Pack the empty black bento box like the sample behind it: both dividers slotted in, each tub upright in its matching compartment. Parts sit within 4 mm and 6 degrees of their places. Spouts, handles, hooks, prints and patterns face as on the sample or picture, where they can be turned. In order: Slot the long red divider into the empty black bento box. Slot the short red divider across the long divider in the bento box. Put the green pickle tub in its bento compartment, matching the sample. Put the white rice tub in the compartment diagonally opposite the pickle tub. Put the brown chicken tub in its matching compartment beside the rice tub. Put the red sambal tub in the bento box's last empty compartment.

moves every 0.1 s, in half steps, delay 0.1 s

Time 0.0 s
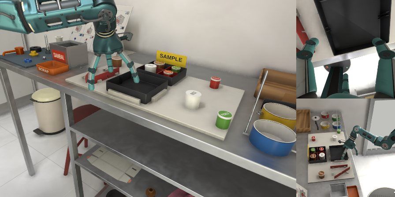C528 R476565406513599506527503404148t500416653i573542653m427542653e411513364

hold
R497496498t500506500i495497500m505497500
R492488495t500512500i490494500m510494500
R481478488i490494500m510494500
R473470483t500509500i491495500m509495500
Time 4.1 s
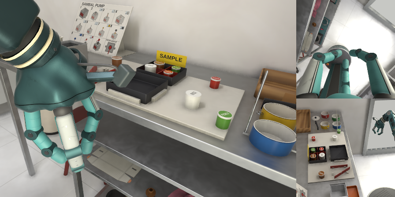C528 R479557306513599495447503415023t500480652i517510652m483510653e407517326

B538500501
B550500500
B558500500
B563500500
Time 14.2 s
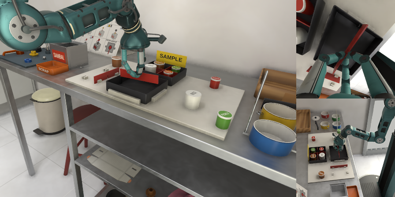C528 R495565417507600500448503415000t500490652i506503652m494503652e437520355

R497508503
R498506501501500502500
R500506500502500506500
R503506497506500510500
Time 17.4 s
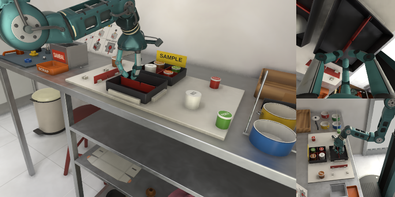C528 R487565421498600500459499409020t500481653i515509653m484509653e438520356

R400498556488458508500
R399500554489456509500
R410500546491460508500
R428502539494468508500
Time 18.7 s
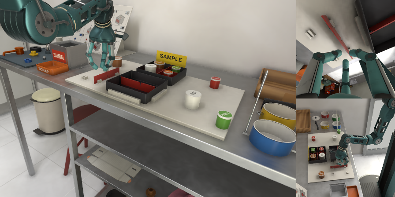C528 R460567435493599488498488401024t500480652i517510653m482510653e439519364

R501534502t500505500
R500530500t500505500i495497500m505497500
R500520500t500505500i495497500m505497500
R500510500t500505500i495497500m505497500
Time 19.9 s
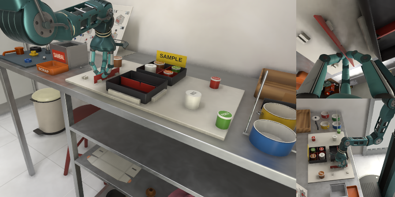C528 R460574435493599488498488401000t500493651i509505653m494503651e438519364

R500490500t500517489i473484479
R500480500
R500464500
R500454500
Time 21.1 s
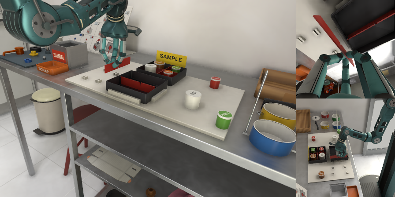C528 R478559422492599489498489401000t500493651i509505652m494503651e443519362

R581502440
R567500452
R543500470
R522500483
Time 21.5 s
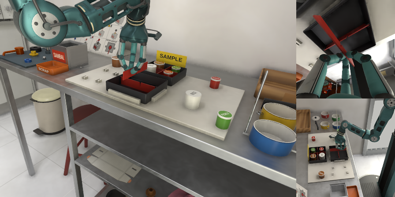C528 R493559411492599489498489401000t500493651i509505652m494503651e447518362

hold
hold
hold
hold
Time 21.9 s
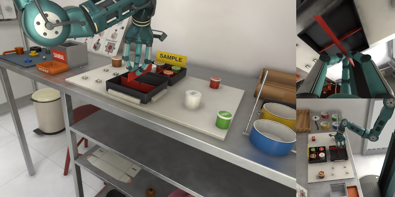C528 R495559409493599488498488401000t500493651i509505652m494503651e448518362

R500508500503500495500
R500516500505502490500
R499520498506502489500
R497518500506502489500
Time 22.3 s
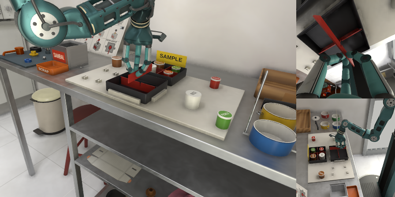C528 R495561410497599490497490401000t500493651i509505652m494503651e444519359

R497516500
R500514500505500496500
R500514497
R498514494
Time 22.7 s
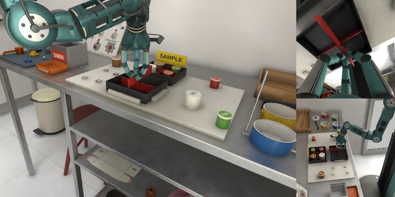C528 R495564410501600494496494400000t500493651i509505652m494503651e441519357

R499510496
R497508497
R499506498496500501500
R500506500493500504500
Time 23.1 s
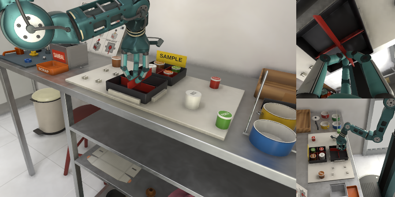C528 R495566409501600494496494400000t500493651i509505652m494503651e441520357

R501504504490500506500
R502502506488500508500
R504500505491500505500
hold
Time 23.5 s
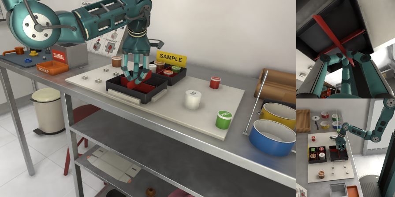C528 R495567409497599487497486401000t500493651i509505652m494503651e445519360

hold
hold
R500500500
R500504500
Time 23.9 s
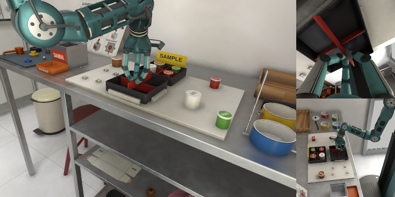C528 R495567409496599486497486401000t500493651i509505652m494503651e445519360

R500512500
R500518500
R501516502
R500512503
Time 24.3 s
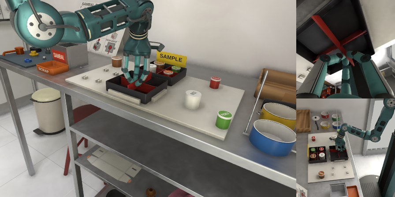C528 R495570409496599486497486401000t500493651i509505652m494503651e445519360

R500508503
R500506500
hold
hold
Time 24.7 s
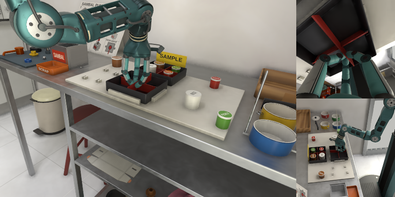C528 R495571409497599486497486401000t500493651i509505652m494503651e444519360

hold
R501498502t500515491i475486482m521488483
Rt500506496i487492491m510494492
Rt500495500i500500498m497502499
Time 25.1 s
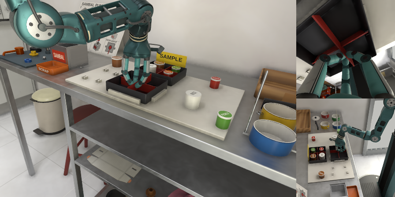C528 R495571410496599486497486401000t500493651i509505653m494503651e445519360

R500498500t500491502i505503500m492505501
R500492500t500490502i505503500m491505502
R500482500t500491502i505503500m491505502
R500470500t500497501i502501500m496502501
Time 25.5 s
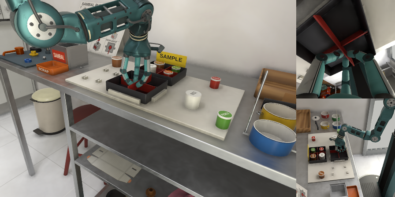C528 R495569410497599486497486401016t500483652i514508652m486508652e445519360

R500462500t500503500i498499500m502499500
R504468505503500500500t500506500i496498500m505497500
R511480509507500499500t500506500
R519494515513500497500t500505500i496498500m505497500
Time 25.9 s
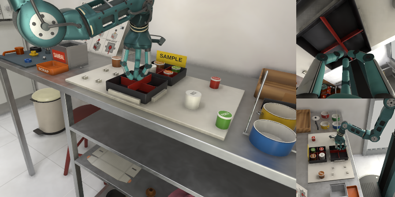C528 R496563410497599488497488401011t500487653i512507652m488507653e446519361

R524500521517498496500t500505500i496498500m505497500
R520506520516498494500t500506500i496498500m505497500
R515510514512500495500t500505500i496498500m505497500
R507518508t500504500i496498500m504497500
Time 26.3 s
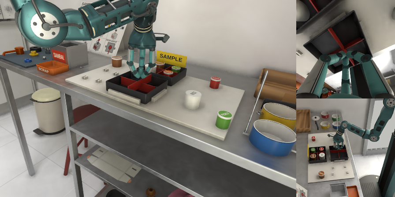C528 R500564414500600499497499400001t500492653i508505653m492504653e446519360

R503522503503500500500t500502499m502499499
R501522502t500506497i494497497m507496496
R500520500t500510495i490494494m512493493
R500516500t500518490i481489486m521488485
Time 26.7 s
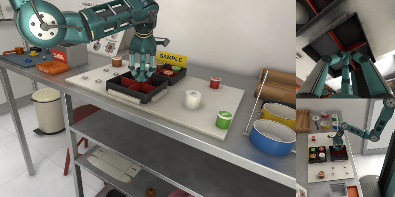C528 R501568415500600500497500400000t500493653i507504653m493504653e446519360

R500514500t500524485i473485478m529484477
R500514500
R499516498
Ri475485480
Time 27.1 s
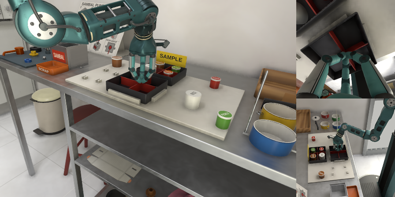C528 R501568415501600501497501400000t500494653i506503652m494503653e446519360

hold
hold
R499508498
R500500497
R506492498
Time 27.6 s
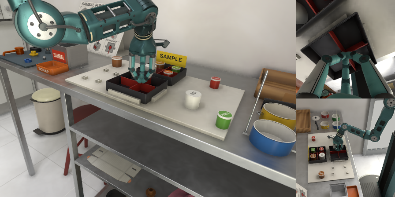C528 R500568415500600500497500400000t500494653i506503652m494503653e446519360

R517484496499502498500
R542472487499504496500
R570468476499504493500t500522486m527485479
R597474466501502492500t500511492i486492488m516491487
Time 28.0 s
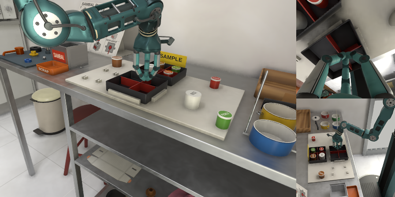C528 R508564412503600500495500400000t500494653i506503652m494503653e451518362

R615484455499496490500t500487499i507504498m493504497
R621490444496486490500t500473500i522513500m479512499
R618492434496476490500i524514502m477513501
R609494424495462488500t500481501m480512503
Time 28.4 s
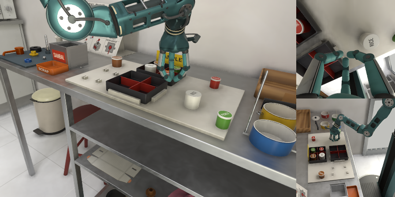C528 R533561402509600499504499400033t500473653i521512652m480511651e466513363

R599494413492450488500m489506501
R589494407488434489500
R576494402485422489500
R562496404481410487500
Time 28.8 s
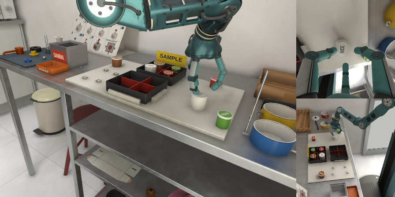C528 R551560383518598498546490412053t500465653i530517653m470517652e484503359

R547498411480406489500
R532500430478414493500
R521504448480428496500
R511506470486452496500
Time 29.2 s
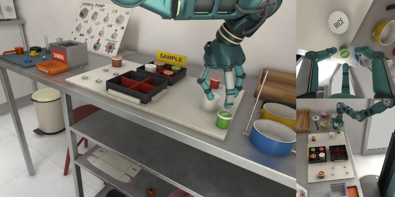C528 R559560367525597498586477454053t500465653i530518653m470518652e494494356

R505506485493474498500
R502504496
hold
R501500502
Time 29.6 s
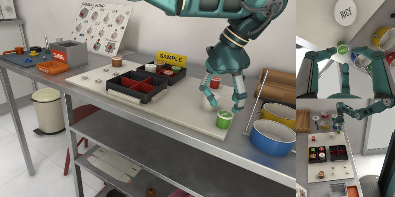C528 R560561365526597498590475465053t500465653i530518653m470518652e496493356

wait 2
R500512500
R499526498499500498500t500503500i497498500m502499500
R499538498t500505500i495497500m507496500
R499544498t500505500m509495500
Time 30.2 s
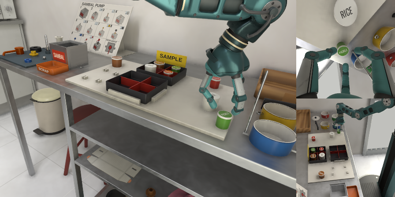C528 R560564365526596497590474465051t500466653i529517653m470517652e496493356

R500538500t500505500i495497500m504498500
R500526500t500505500i495497500m504498500
R500512500t500502499i497498499m502499499
Rt500506498i493496497m508495497
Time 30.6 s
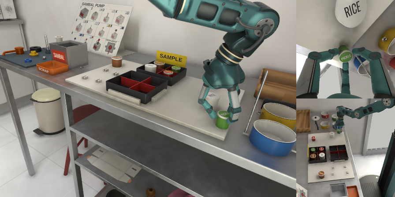C528 R560571365526596497590474465038t500473653i524514653m477514652e498490356

Rt500510496i488493494m513492494
Rt500512495i485491493m515491493
R500498500t500511496
R500490500m514492494
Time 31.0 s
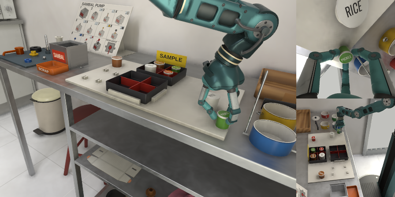C528 R560571365526596497590474465034t500474651i522513651m479512651e498491356

R501482502500500497500i487492494
R497472503502500487500
R492464507503502479500
R482464513506508473500
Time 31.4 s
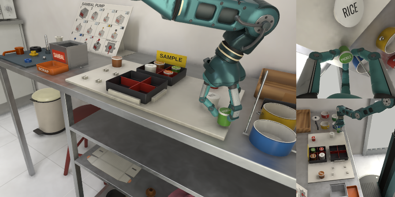C528 R560567365532595498589470465034t500474652i522513651m479512651e490498355

R471464528511514467500
R459468541515520463500
R450468552521526463500
R436464569532534467500
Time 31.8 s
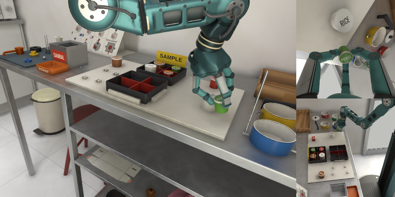C528 R554560371552585500575454453034t500474652i522513651m479512651e469512356

R420462588540540473500
R414470596542542487500
R413484598542540503500
R415500598539540517500
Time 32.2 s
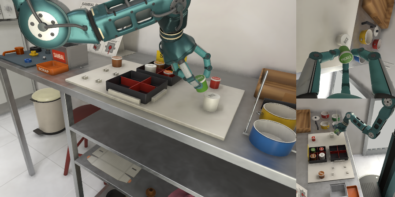C528 R538553389565576504551461423034t500474652i522513651m479512651e447519356

R418510598529542530500
R421514598517546544500
R426514594504548553500
R441514581485546556500
